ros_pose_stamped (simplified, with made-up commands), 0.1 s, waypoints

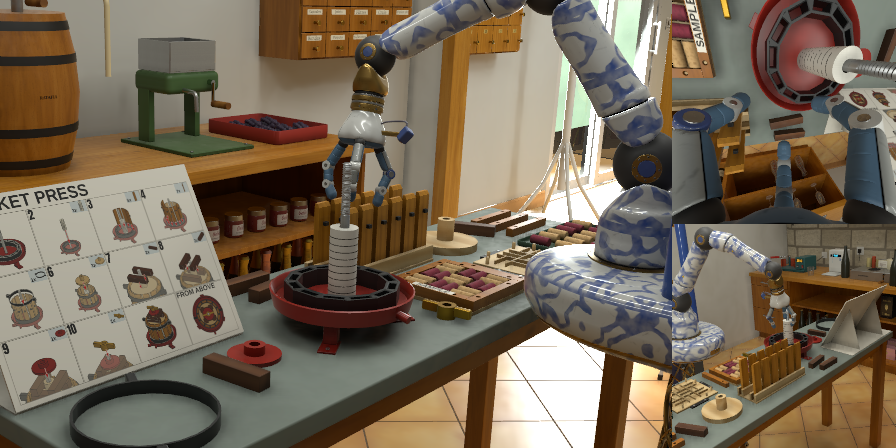R 506 224 207, -5 27 -96, 49 84 22, 75, tips 0 -51 147, 37 22 147, -37 22 146. Base. Camera -416 1544 572, 57 -78 -25, -80 -59 4
pose: {position: {x: 0.5056, y: 0.2241, z: 0.2066}, orientation: {x: -0.250, y: -0.958, z: -0.128, w: 0.059}}
gripper: {position: 0.0754}
thumb: {thumb_x: 0.0000, thumb_y: -0.0508, thumb_z: 0.1468}
index: {index_x: 0.0373, index_y: 0.0217, index_z: 0.1468}
middle: {middle_x: -0.0374, middle_y: 0.0216, middle_z: 0.1465}
base: {forward: 0.0000, left: 0.0000, turn_left: 0.000}

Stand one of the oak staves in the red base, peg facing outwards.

pose: {position: {x: 0.5288, y: 0.1997, z: 0.2036}, orientation: {x: -0.424, y: -0.901, z: -0.078, w: 0.053}}
gripper: {position: 0.0716}
thumb: {thumb_x: 0.0000, thumb_y: -0.0449, thumb_z: 0.1468}
index: {index_x: 0.0374, index_y: 0.0219, index_z: 0.1467}
middle: {middle_x: -0.0379, middle_y: 0.0215, middle_z: 0.1468}
